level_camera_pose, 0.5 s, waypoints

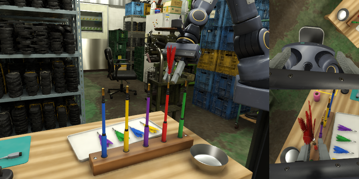R 117 128 563, -40 79 -47, -76 0 65, 18. L 526 -193 488, 0 100 0, -88 0 47, 110. Camera 384, 1 29 96, 100 -3 0
R529532391460579453424500565018 L632452372500600500412500547110

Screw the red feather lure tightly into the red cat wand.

R531529392460579453424500565018
